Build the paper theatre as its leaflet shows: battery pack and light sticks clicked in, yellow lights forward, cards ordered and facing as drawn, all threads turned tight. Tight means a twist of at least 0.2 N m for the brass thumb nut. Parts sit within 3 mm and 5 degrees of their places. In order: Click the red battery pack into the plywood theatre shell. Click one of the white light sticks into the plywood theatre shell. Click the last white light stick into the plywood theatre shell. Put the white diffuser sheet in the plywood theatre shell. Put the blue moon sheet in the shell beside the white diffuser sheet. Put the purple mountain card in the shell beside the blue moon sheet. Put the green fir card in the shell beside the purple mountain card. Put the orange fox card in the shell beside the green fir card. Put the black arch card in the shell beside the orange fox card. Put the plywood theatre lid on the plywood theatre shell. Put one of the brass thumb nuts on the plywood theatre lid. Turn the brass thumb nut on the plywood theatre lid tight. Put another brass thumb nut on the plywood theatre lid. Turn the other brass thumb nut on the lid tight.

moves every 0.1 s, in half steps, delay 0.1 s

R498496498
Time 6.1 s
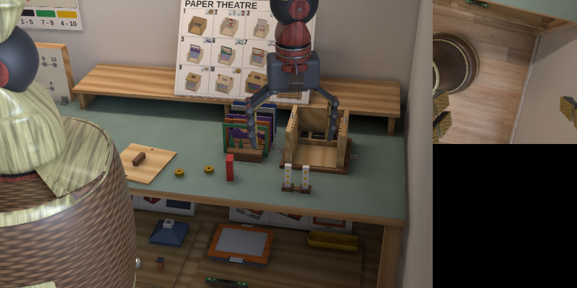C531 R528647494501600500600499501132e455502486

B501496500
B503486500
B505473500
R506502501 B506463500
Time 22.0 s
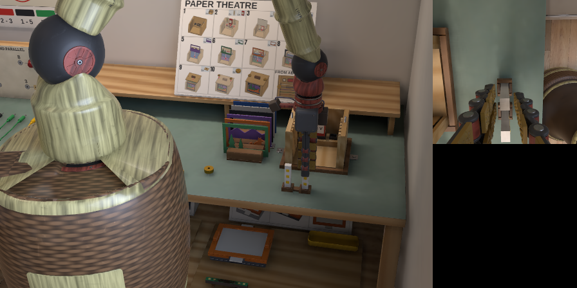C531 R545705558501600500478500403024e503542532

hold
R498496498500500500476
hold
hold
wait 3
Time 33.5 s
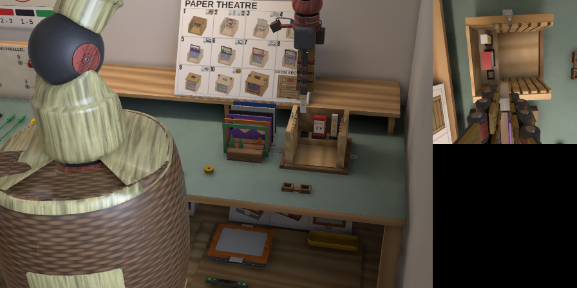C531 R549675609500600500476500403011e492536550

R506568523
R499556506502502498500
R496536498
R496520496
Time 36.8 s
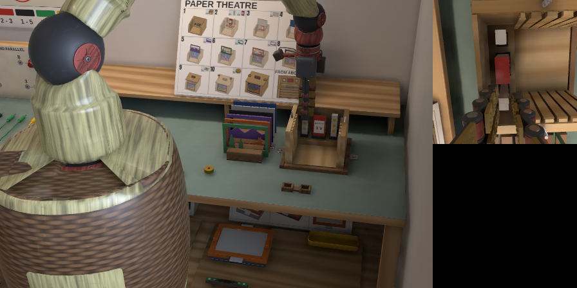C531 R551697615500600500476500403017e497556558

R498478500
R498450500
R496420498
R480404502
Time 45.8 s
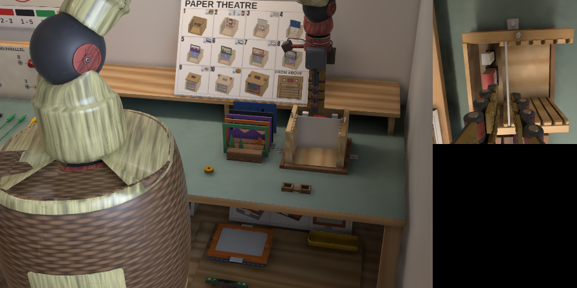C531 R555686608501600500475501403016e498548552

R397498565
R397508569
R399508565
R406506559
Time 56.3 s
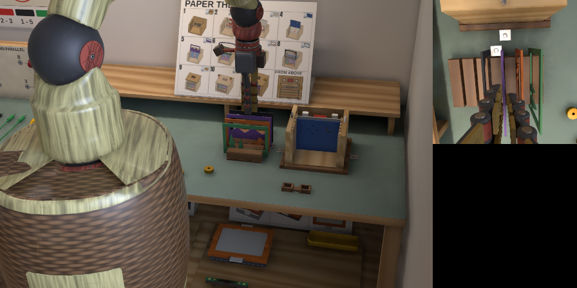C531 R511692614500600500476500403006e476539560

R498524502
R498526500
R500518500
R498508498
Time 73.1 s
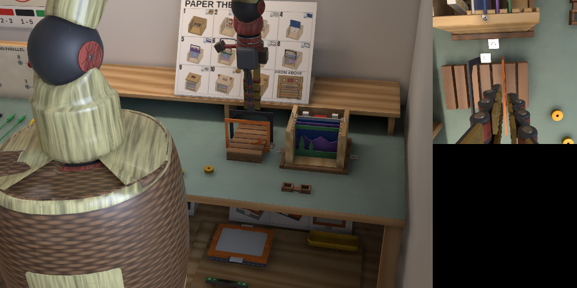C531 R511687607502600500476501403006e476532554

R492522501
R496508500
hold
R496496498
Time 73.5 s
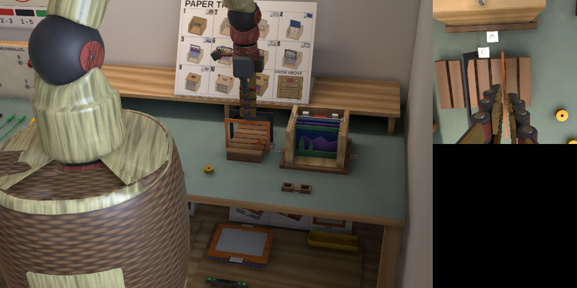C531 R510692608501600500475501403006e476536557

hold
R498498498500500500506
R498508500
R498520500
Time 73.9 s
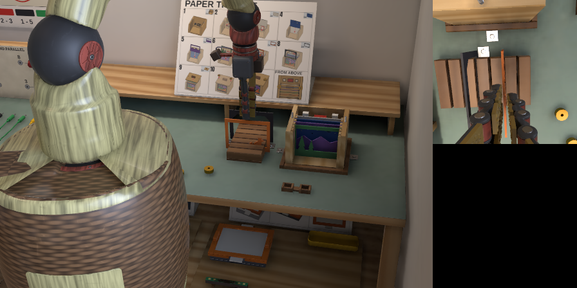C531 R510692608501600500476501403006e476536557

R498522498
R498518498
R498508500
R496500498
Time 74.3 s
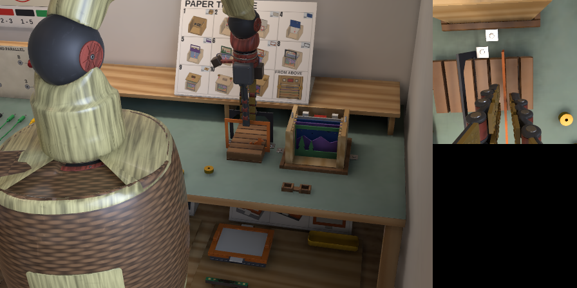C531 R510697608501600500476500403012e477540559

hold
hold
R498496498500500500488
hold
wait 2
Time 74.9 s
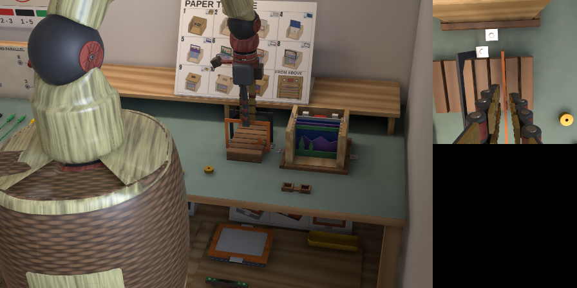C531 R509697608501600500476500403012e477540559

hold
hold
hold
hold
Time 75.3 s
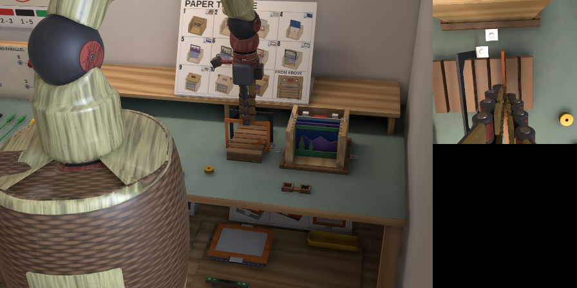C531 R509697608501600500476500403003e477540559

hold
hold
R498494498
R498484498
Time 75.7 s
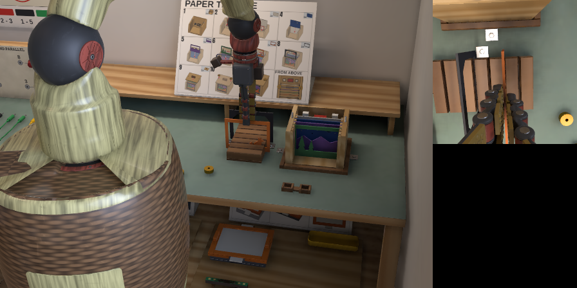C531 R509697608501600500476500403002e477540559

R498466498
R498436498
R502410496
R519392488
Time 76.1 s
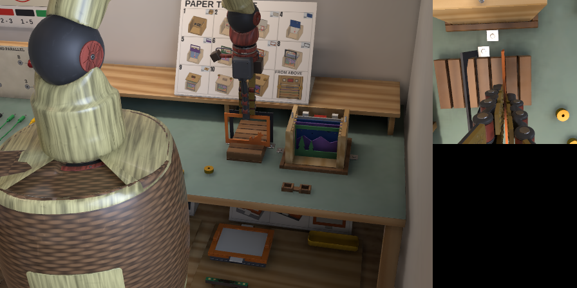C531 R509691608501600501476501403002e475535556

R542388480
R571408469
R594434459
R609458450
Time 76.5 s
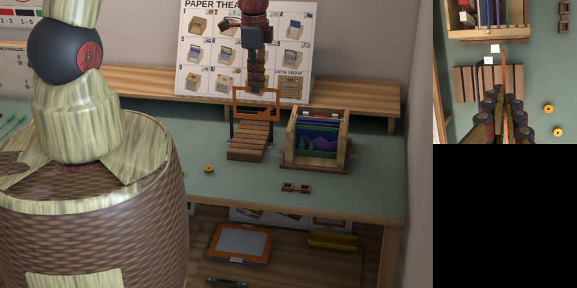C531 R518669604501600501476501403002e474522546

R613472449
R607480450
R597484455
R574502463500500498500
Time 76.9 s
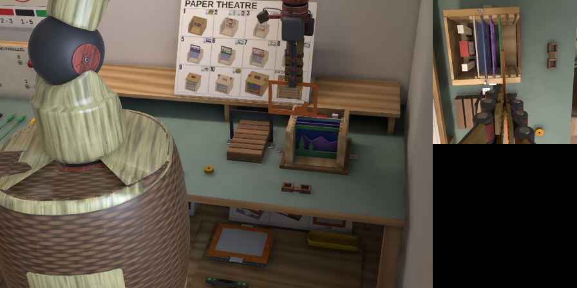C531 R540663595500600501476501403002e485523539

R549524474
R525528486
R509520495
R498510498
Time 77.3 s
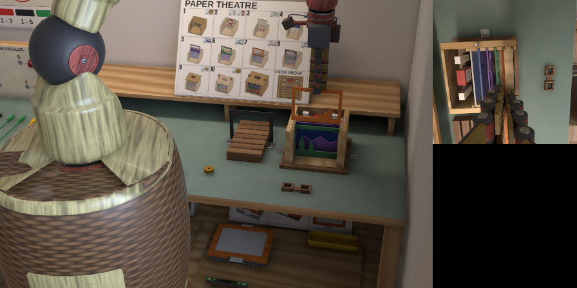C531 R555666589500600500475500403002e493528538

R496500498
hold
hold
R500500498
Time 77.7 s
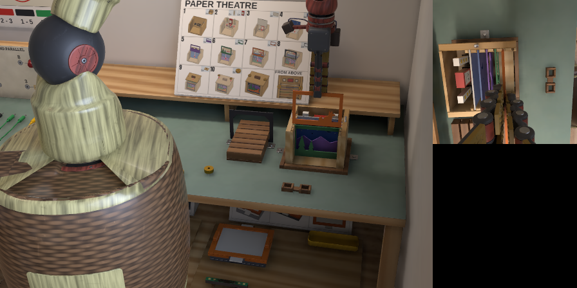C531 R555668589501600500476501403002e493528538

R500502498
R498506498
R498506498
R496508498
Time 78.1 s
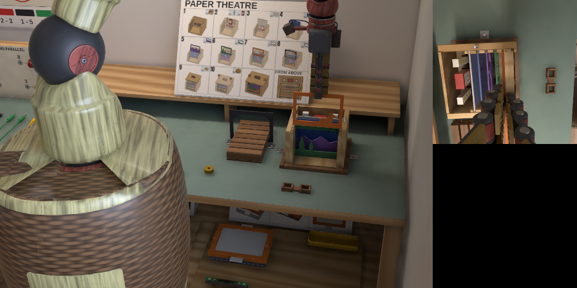C531 R555669589501600500475501403002e494529538

R496510498
R496514498
R498516498
R498526498
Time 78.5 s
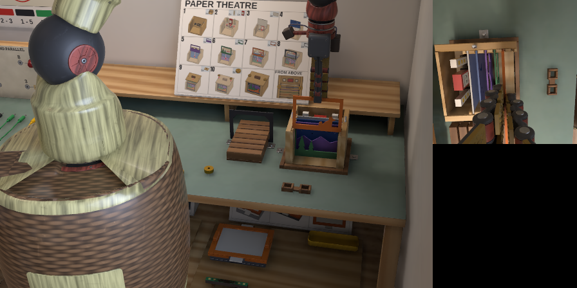C531 R555672589501600500475501403002e494531539

R498534498
R498546498
R498554498
R498556498
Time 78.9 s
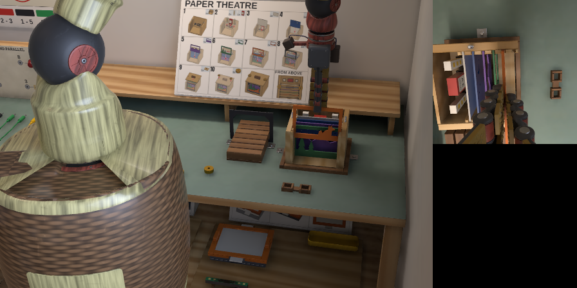C531 R555680589500600500475500403002e497536541

R498550498
R498540498
R498528498
R498518498
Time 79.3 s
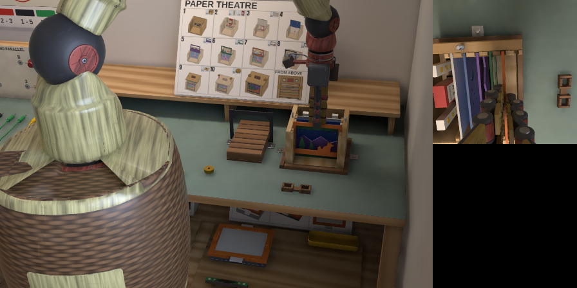C531 R555692589500600500476500403002e500544544

R498510498
R498504498
hold
hold
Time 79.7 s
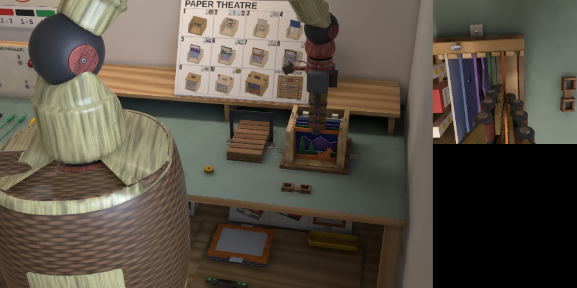C531 R555696589501600500476501403002e501547544

hold
R498496498500500500510
hold
R498488498
R498476498
R489456507500500500503
R472436521
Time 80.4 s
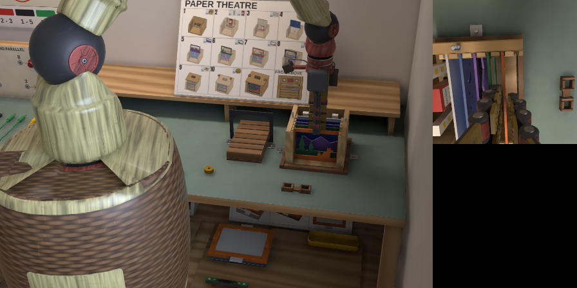C531 R555694588501600500476500403013e501545544

R446442541
R416472558
R401498573
R396508577500500500500
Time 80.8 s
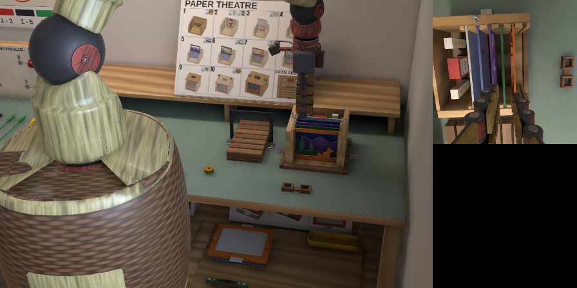C531 R544684597501600500476501403013e492537547

R401510573
R407508568
R420506559
R435510546
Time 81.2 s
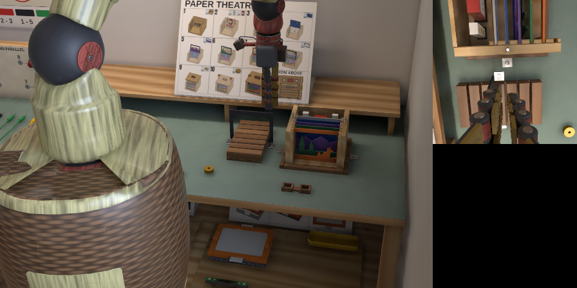C531 R525687612501600500475500403007e481538557

R457514530
R479518514
R494514503
hold
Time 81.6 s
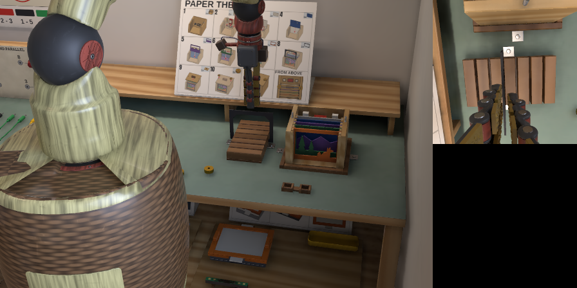C531 R513691621501600500475500403007e476541562

hold
hold
hold
hold
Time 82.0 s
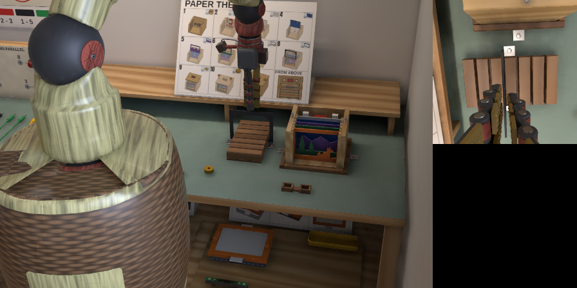C531 R513692621501600500475501403007e476542562

R498508500500500500505
R498520500
R496524500
R498518500
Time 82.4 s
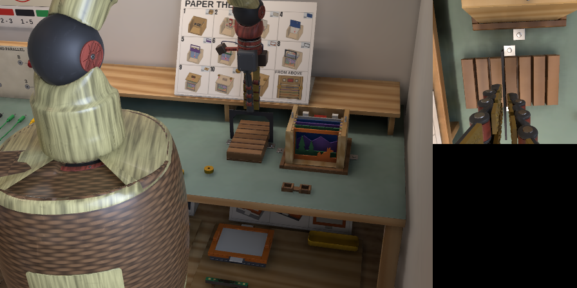C531 R513694621501600500475500403007e477544563

R498508498
hold
hold
hold
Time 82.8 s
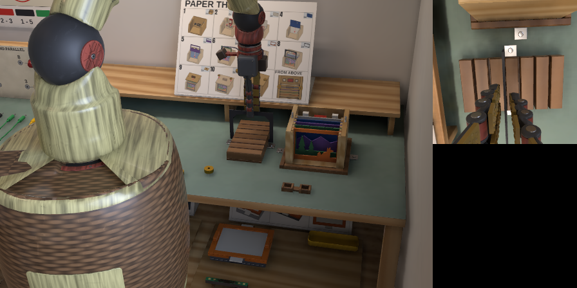C531 R513697621501600500475500403012e477546564

hold
hold
R498496498500500500488
hold
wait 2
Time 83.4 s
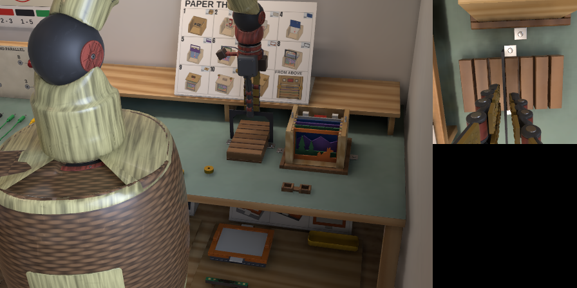C531 R513697621501600500475500403012e477546564

hold
hold
hold
hold
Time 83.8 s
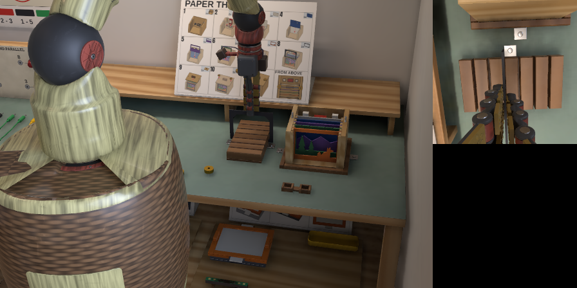C531 R513697621501600500475500403002e477546564

hold
hold
R498490498
R498478498
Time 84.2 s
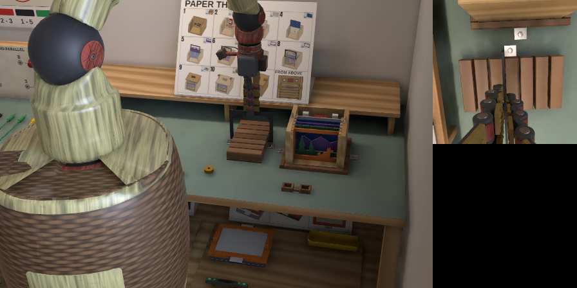C531 R513697621501600500475500403002e477546564

R498454498
R498428498
R500402498
R503386492
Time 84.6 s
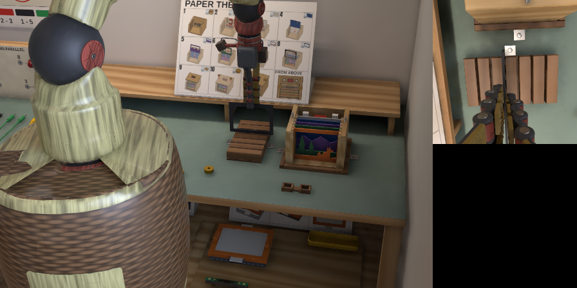C531 R513691621501600501475501403002e476539561

R518386480
R542400458
R566430438
R581466425
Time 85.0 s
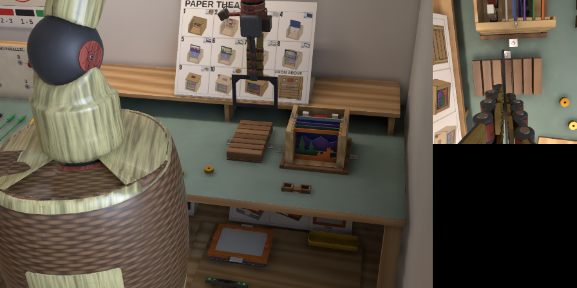C531 R517666617501600501476501403002e473525552

R588492416
R590502416
R586504420
R578506423
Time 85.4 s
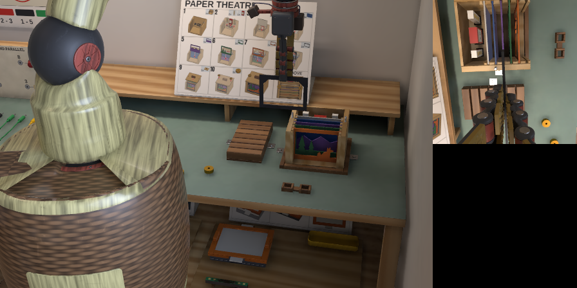C531 R537662600500600501475501403002e482523542

R567508432
R551512447
R533514467
R516516483
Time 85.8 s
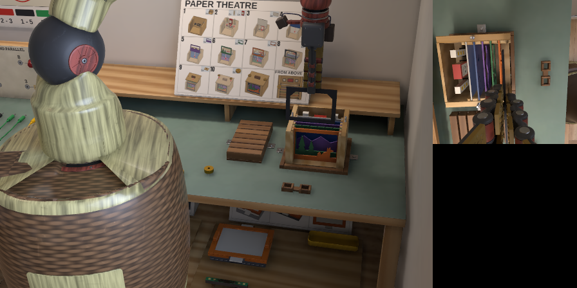C531 R552665586500600501475501403002e491525536

R503514494
hold
hold
hold
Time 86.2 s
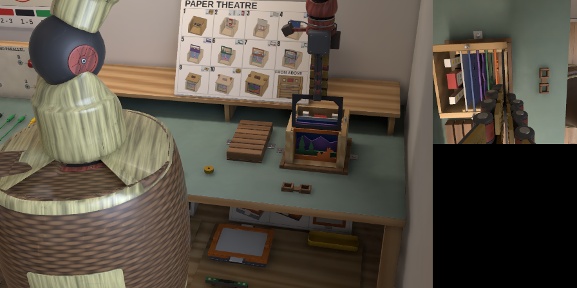C531 R554668585501600500475500403002e493527536

hold
hold
R498500498
R498502500
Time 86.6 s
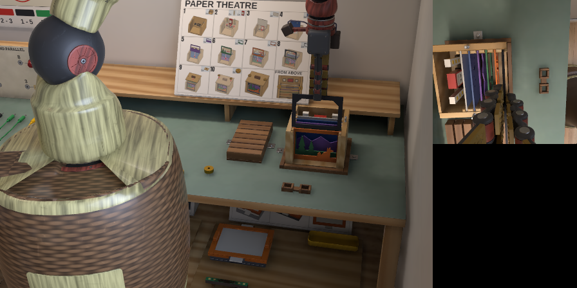C531 R554668584501600500475500403002e493527536

R498506500
R498508498
R496510498
R498510498
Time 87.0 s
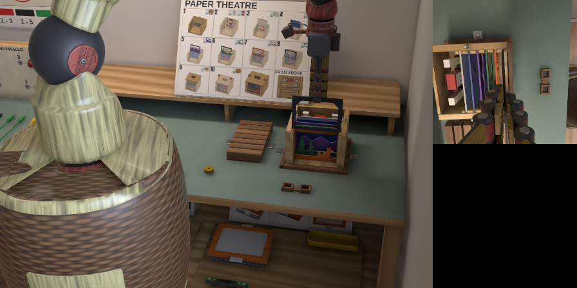C531 R554670585501600500475500403002e493528537

R498512498
R498516498
R498524498
R498534498
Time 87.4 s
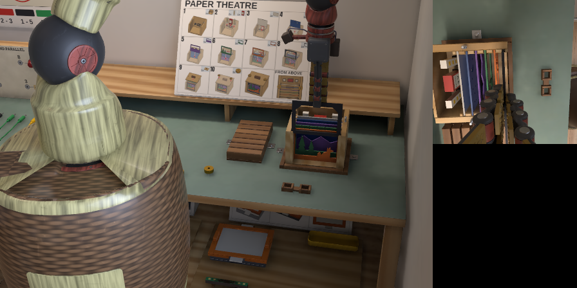C531 R554673585501600500475500403002e494530538

R498546498
R498554498
R498554498
R496550498
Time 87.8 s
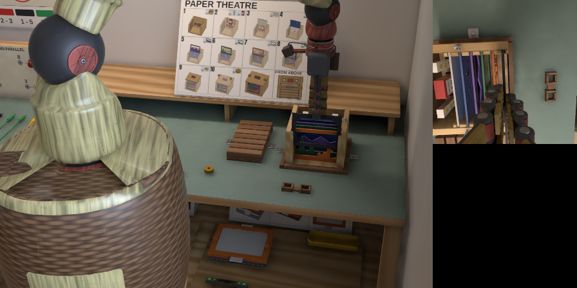C531 R555684585500600499475500403002e498537540

R496540498
R498530498
R498520498
R498510498
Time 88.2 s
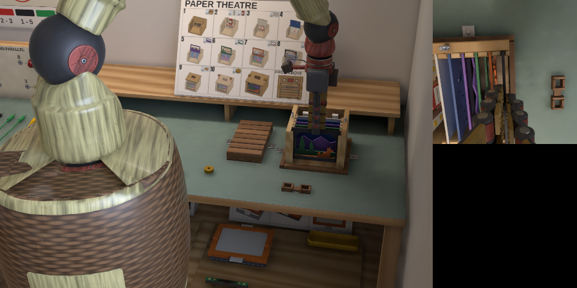C531 R554694585501600500475500403002e500544542

R498502498
hold
hold
R498496498500500500510
hold
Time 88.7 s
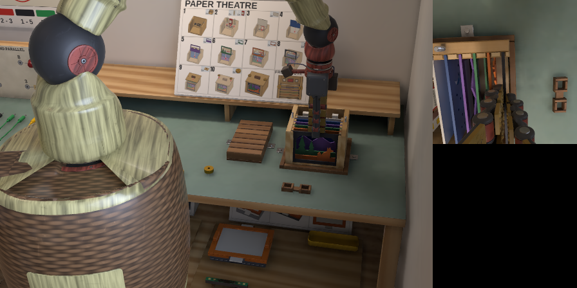C531 R554696585501600500475500403002e501545542

R498488498
R498476498
R486458501500496500504
R465438505500488500494
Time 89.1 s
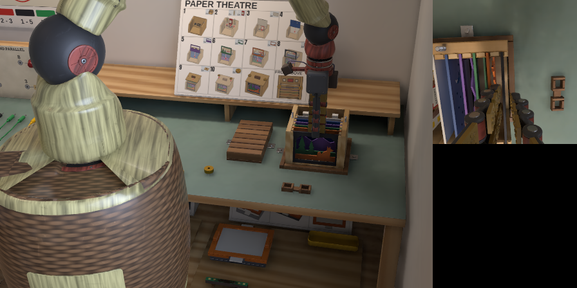C531 R554694584501600500475500403014e500544542

R433444508500478500500
R397476508500466500500
R375504508500460500500
R372514510500458502500
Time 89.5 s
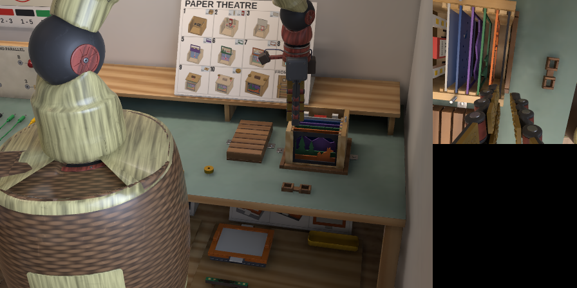C531 R537685586501600500496500400011e491533542

R374514510500458502500
R374514510500458502500
R372514510500458502500
R371514508500458502500
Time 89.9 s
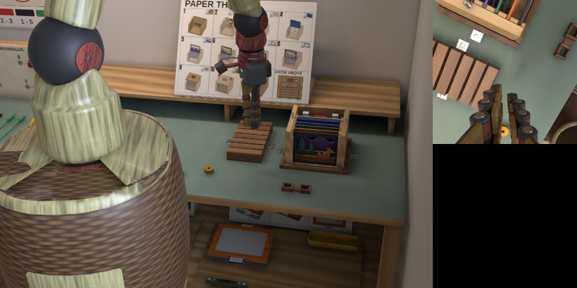C531 R513689589501600500523500403007e478529547

R372514510502458502500
R372514510502458502500
R372516510500458502500
R374514512500458502500
